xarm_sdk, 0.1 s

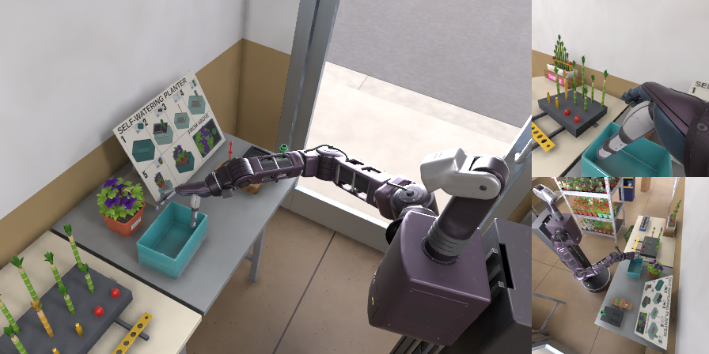R 627 -115 214, 25 58 -78, 95 0 30, 81, tips 13 -10 103, 18 89 104, 3 90 105, -11 90 102, -24 88 86. Base. Camera 315 554 1084, 10 -71 -69, -96 -24 11
arm.set_servo_cartesian([627.5, -115.1, 213.7, 158.9, -33.6, 101.8])
arm.set_gripper_position(850)
arm.move_thumb(12.5, -10.4, 103.3)
arm.move_index(17.7, 89.1, 104.2)
arm.move_middle(3.4, 89.7, 105.3)
arm.move_ring(-10.5, 90.0, 102.1)
arm.move_little(-23.6, 87.9, 85.7)
base.move(0.0, 0.0, 0.0)

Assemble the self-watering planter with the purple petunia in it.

arm.set_servo_cartesian([608.9, -138.8, 172.7, 174.1, -38.9, 87.6])
arm.move_thumb(12.5, -10.3, 103.3)
arm.move_index(17.8, 89.0, 104.3)
arm.move_middle(3.3, 89.6, 105.3)
arm.move_ring(-10.6, 89.9, 102.2)
arm.move_little(-23.6, 87.8, 85.8)
base.move(0.1, -0.2, 0.0)
